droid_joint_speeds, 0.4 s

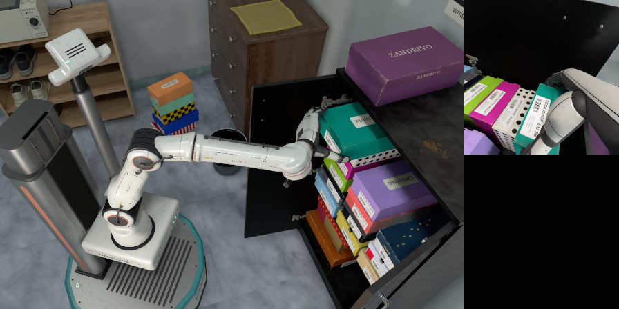R joints -10 18 78 -88 -74 38, 723 338 952, 75 51 -41, -56 83 0, 136, tips 22 -26 169, 30 159 171, 6 158 172, -17 164 164, -40 150 144. Torso joints 176. Base. Camera 613 -553 1870, -17 62 -77, 96 26 0

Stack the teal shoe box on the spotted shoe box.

[0.00, 0.00, 0.06, 0.02, 0.02, -0.07, 0.00, 0.000, 0.000, 0.000, 0.000, 0.000, 0.000, 0.000, 0.000, 0.000, 0.000, 0.000, 0.000, 0.000, 0.000, 0.000, 0.000, 0.000, 0.000, 0.000]
